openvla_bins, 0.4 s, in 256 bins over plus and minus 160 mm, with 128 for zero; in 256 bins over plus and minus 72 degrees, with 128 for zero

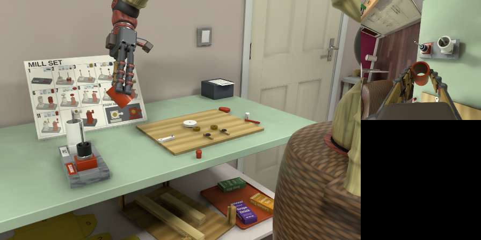R -169 -83 845, 0 94 -33, -54 28 80, 47. Camera 1253, -2 -94 -33

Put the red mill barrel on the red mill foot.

108 132 93 123 108 146 82
